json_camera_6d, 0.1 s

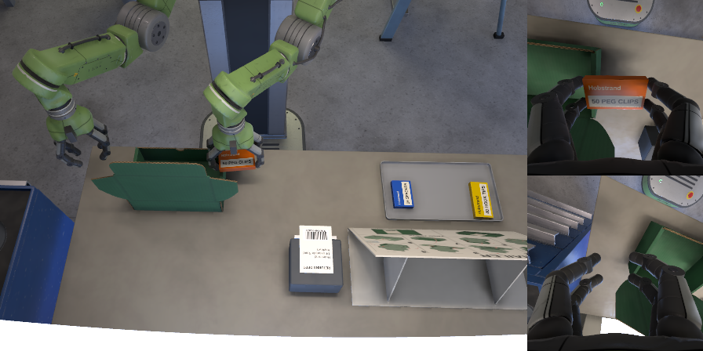R -414 -53 1058, 5 56 82, 94 -30 15, 39, tips 18 -28 147, 18 28 146, -18 28 147, -18 -28 146. L -67 -42 1103, 2 47 89, 100 -7 2, 85, tips 19 51 147, 18 -50 147, -18 -50 147, -18 51 147. Base. Camera 1898, 0 -45 -89
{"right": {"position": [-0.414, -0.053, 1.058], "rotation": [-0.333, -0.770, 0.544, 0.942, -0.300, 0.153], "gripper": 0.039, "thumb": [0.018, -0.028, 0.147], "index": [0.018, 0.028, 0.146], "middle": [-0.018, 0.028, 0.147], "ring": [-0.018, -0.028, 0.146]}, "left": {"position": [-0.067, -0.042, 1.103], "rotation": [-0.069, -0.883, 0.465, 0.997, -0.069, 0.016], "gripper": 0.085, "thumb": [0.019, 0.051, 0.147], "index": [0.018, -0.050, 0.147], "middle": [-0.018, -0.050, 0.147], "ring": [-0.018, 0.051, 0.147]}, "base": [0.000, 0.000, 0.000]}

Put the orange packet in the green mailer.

{"right": {"position": [-0.414, -0.053, 1.058], "rotation": [-0.333, -0.770, 0.544, 0.942, -0.300, 0.152], "gripper": 0.039, "thumb": [0.018, -0.028, 0.147], "index": [0.018, 0.028, 0.146], "middle": [-0.018, 0.028, 0.146], "ring": [-0.018, -0.028, 0.146]}, "left": {"position": [-0.120, -0.038, 1.102], "rotation": [-0.039, -0.883, 0.468, 0.999, -0.036, 0.015], "gripper": 0.070, "thumb": [0.019, 0.044, 0.147], "index": [0.018, -0.039, 0.147], "middle": [-0.018, -0.039, 0.147], "ring": [-0.018, 0.039, 0.147]}, "base": [0.000, 0.000, 0.000]}
